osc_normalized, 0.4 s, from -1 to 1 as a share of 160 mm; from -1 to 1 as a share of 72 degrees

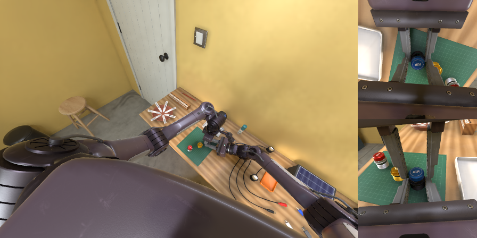R 478 -32 17, 11 92 -38, 99 -12 0, 31. L 480 -23 45, 0 0 -100, -98 19 0, 35. Base. Camera 123 25 735, 52 21 -82, 37 -93 0

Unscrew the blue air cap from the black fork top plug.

[0.000, 0.000, 0.000, 0.000, 0.000, 0.000, 1.00, -0.001, -0.010, 0.006, -0.002, 0.002, -0.279, 0.37, 0.000, 0.000, 0.000]
